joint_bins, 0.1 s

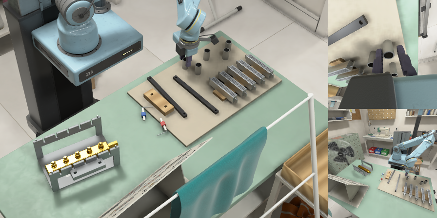R joints -75 56 -76 119 43 74 49, 451 188 46, 0 0 -100, -98 21 0, 30. Torso joints 517. Camera 1408 -803 1369, -48 45 -75, 66 75 3

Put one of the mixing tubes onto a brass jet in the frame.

128 128 128 128 128 128 128 0 128
